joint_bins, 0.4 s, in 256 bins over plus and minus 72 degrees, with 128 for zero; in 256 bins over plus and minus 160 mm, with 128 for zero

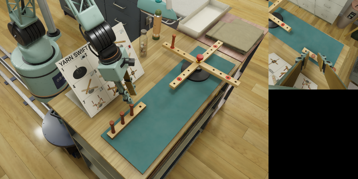R joints 14 21 124 22 20 -40, 701 -126 203, 31 5 -95, 12 -99 -2, 39. Torso joints 254. Base. Camera 950 -652 995, -25 56 -79, 92 40 0

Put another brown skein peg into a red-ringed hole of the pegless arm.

128 129 129 131 125 125 57 128 128 128 128
